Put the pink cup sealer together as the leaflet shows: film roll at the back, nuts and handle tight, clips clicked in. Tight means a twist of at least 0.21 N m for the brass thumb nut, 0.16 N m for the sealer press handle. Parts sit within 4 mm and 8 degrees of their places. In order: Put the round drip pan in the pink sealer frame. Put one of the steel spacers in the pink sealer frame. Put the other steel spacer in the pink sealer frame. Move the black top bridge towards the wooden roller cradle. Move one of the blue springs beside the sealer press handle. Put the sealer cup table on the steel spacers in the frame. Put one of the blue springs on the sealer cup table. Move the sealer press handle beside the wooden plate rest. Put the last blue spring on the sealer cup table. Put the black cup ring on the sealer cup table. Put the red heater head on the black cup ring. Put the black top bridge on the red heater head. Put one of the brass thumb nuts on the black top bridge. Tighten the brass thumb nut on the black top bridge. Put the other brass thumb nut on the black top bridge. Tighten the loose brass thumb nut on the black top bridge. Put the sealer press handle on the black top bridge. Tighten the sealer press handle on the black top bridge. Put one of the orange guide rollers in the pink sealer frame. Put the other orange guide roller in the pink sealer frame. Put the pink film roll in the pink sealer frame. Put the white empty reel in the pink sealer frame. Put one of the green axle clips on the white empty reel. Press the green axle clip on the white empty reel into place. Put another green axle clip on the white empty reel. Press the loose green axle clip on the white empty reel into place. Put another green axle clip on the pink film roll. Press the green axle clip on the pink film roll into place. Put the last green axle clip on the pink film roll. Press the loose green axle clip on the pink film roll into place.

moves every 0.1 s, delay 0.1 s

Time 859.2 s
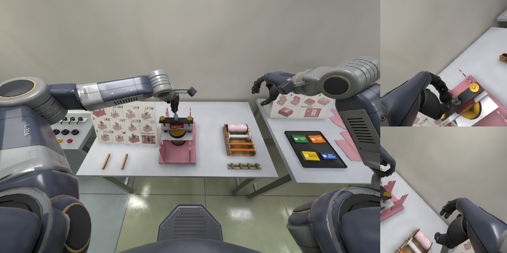C552 R568580349493597525475474593043t514518625i524575625m506576625r490540566l479539560e623579262 L481611365496600500475499403023t516471624i523433625m506433624r490460559l479460554e405551304 E500552

L499499499500540499500t501473490m499513495r500499498l500499498
L499499499500538499500
L499499499500538499500e494524498
L499499500500539499500r500499499l500499499
L499499500501541500500e509518507
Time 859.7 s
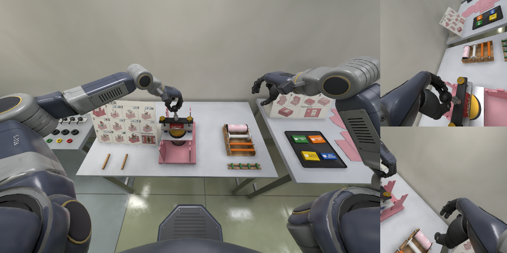C552 R568580349493597525475474593043t514518625i524575625m506576625r490540566l479539560e623579262 L480611365498600502416499445023t516471624i523433625m506434624r490459557l478459552e400561300 E500552

L499499499501543500500
L499499500500547500500r499499499e529514519
L499499500500551500500
L499500499500553500500e550497526
L500500499500550500500
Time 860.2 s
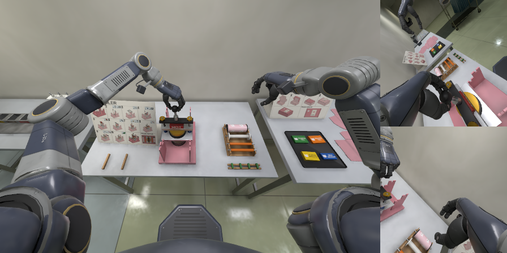C552 R568580349493597525475474593043t514518625i524575625m506576625r490540566l479539560e623579262 L480611365502600503405501531023t516471624i523433625m505433625r490458556l478458551e416566310 E500552

L500499499500541501500
L500499498500529501500
L500499498500515501500
L499499498500505501500t500474490r500499499
hold
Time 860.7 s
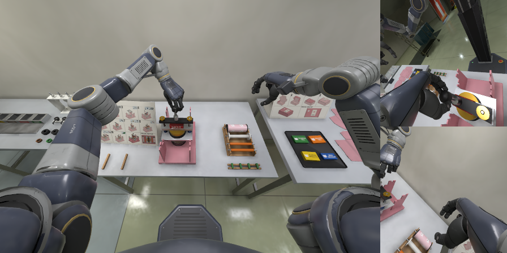C552 R567580348493597525475474593043t514518625i524575625m506576625r490540566l479539560e622579262 L480611365503600502428501570023t516471624i523433625m505433625r490458556l478458551e433563316 E500552

hold
Lt500481494i499511497m500509497
L500499498500499500500t500494498i500503499m500503499
L500499498500497500500t500501500i500499500m500499500
L499499498501493500500t500502500i500497500m500498500
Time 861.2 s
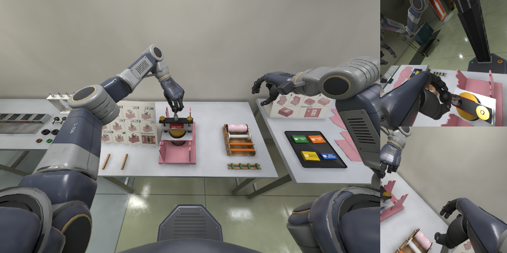C552 R567580348493597525475474593043t514518625i524575625m506576625r490540566l479539560e623579262 L480611365502600502427500568025t515473624i524432625m505433625r490457556l478458551e432563316 E500552

L499499498501484500500t500502500i499496500m500497500e477503494
L499500498500473500500t500503500i500496500m500496500
L498500498500460500500i500499500m500498500e455507484
L498500498500452500500
L498499498500449499500t500502500r500502502l500501502e455501476
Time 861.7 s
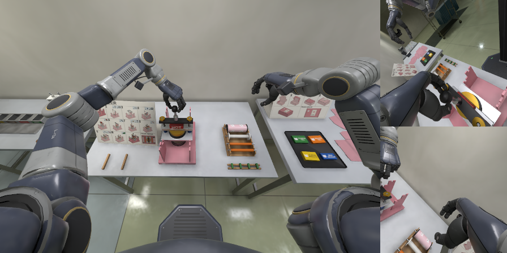C552 R567580348493597525475474593043t514518625i524575625m506576625r490540566l479539560e623579262 L480611365499600503401499516033t515476624i523429625m505429625r490457556l478458551e412566308 E500552

L500498498501450499500r500501504l500501503e463488478
L500499498501454499500i500499500m501499500r500503505l501503504e473476482
L500499499500458499500r500501506l501501505
L500499499500461499500r500500504
L500500498500463500500r500499503l500500503e502466498
